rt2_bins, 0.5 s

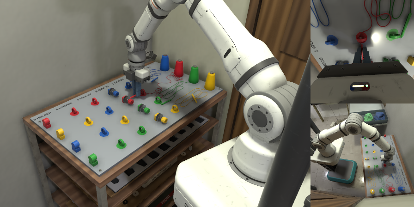R 672 21 23, 0 1 -100, -96 -27 0, 6. Base. Camera -237 520 649, 70 -46 -55, -53 -85 2

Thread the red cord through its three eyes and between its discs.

0 115 173 146 123 126 128 255 128 128 128
